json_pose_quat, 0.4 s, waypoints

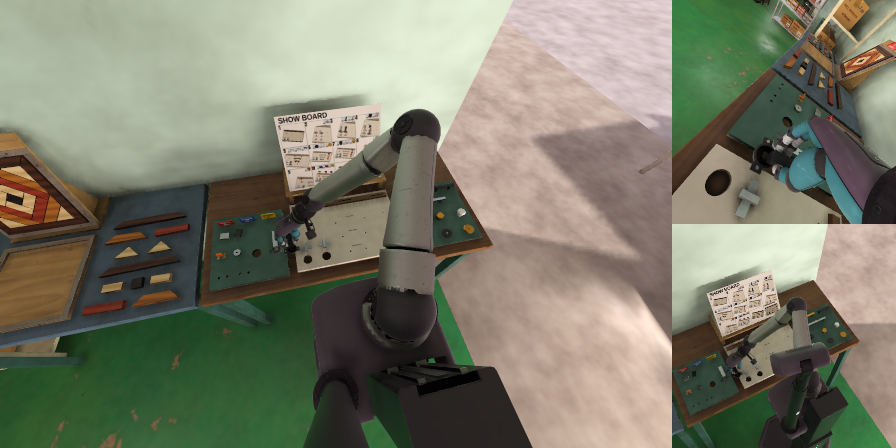R 414 236 957, -4 0 -100, 0 100 0, 14, tips 15 32 124, 24 61 126, 6 61 125, -10 43 56, -22 42 51. Base. Head -12 60. Camera 8 141 1752, 49 -10 -87, -20 -98 0
{"arm": {"position": [0.414, 0.236, 0.957], "rotation": [0.021, 0.001, -1.000, 0.000], "gripper": 0.014, "thumb": [0.015, 0.032, 0.124], "index": [0.024, 0.061, 0.126], "middle": [0.006, 0.061, 0.125], "ring": [-0.010, 0.043, 0.056], "little": [-0.022, 0.042, 0.051]}, "base": [0.000, 0.000, 0.000], "head": [-0.201, 1.049]}

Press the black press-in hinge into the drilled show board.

{"arm": {"position": [0.385, 0.128, 0.946], "rotation": [0.039, 0.000, -0.999, 0.000], "gripper": 0.000, "thumb": [0.017, 0.045, 0.120], "index": [0.023, 0.053, 0.122], "middle": [0.006, 0.055, 0.123], "ring": [-0.011, 0.044, 0.055]}}
